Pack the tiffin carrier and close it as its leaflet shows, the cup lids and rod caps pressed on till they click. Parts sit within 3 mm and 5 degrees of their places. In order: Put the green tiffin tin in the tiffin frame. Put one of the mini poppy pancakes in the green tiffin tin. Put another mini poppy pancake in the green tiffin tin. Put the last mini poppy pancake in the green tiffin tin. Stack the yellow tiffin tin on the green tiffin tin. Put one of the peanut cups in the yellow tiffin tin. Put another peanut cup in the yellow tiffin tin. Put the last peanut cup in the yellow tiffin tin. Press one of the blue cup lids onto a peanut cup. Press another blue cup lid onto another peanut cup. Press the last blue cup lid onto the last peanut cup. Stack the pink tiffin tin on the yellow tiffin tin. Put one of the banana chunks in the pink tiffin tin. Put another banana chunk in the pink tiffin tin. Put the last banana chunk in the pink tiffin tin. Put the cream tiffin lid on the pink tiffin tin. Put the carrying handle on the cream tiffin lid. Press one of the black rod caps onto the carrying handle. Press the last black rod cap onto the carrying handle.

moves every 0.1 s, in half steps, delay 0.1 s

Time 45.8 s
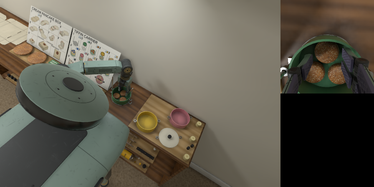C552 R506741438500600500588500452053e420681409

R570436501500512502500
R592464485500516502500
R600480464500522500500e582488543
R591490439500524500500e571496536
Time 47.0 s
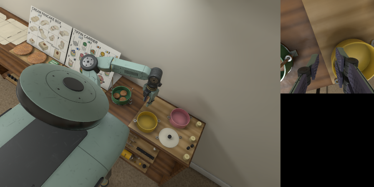C552 R545723405500600500564501424030e458672423

hold
hold
hold
hold
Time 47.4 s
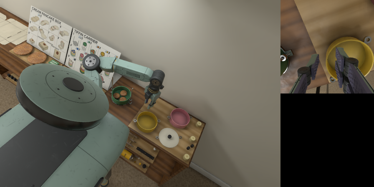C552 R547723402500600500563501422030e460671424

hold
R500500502
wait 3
R487520489
R474542479
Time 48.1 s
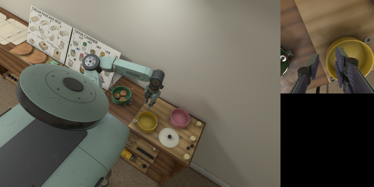C552 R547723402500600500563500422030e460671424

R463562472
R461572470
R470574477
R485566488
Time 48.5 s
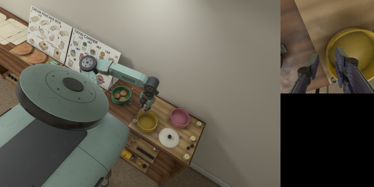C552 R540735397500600500563500422030e454675424

R494552495
R498536498
R500516500
hold
